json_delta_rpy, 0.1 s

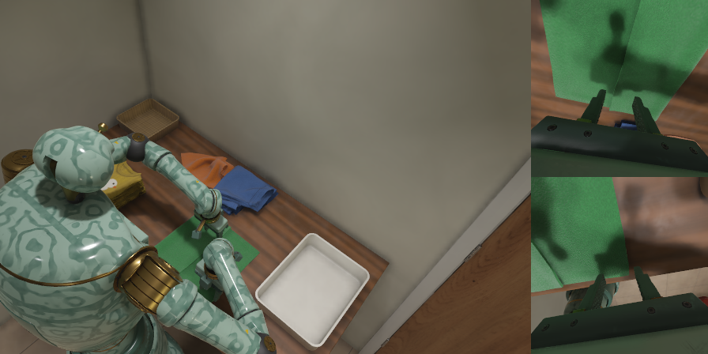R 263 -227 44, -15 3 -99, -1 -100 -3, 51. L 420 -98 81, 14 2 -99, 1 100 2, 48. Base. Camera -142 -610 1249, 57 34 -75, 61 -79 10

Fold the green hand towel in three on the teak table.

{"right": {"position": {"x": 0.1, "y": -1.6, "z": -0.8}}, "left": {"position": {"x": 10.8, "y": -5.6, "z": -2.6}, "rotation": {"roll": 0.2, "pitch": -1.0, "yaw": 0.0}}}
